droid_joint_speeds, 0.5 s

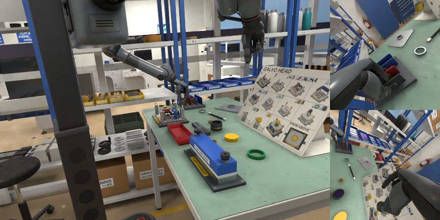R joints 24 91 -38 123 70 -42 22, 537 -299 321, -1 -1 -100, 90 43 -1, 23, tips 17 19 124, 26 73 125, 6 44 75, -13 40 67. L joints 27 52 -60 81 34 -27 38, 598 282 66, 0 0 -100, -97 26 0, 12, tips 17 -32 123, 25 -62 125, 6 -61 125, -13 -40 67. Torso joints 860. Base. Camera -133 -853 377, 44 85 -28, 87 -48 -8

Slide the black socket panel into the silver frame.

[0.00, 0.00, 0.00, 0.00, 0.00, 0.00, 0.00, 0.76, 0.000, 0.000, 0.000, 0.000, 0.000, 0.000, 0.000, 0.000, 0.000, 0.000, 0.000, 0.000, 0.00, 0.00, 0.00, 0.00, 0.00, 0.00, 0.00, 1.00, 0.000, -0.009, 0.000, 0.000, 0.016, 0.000, 0.000, 0.014, 0.000, 0.000, 0.000, 0.000, 0.000, 0.000, 0.000, 0.000]
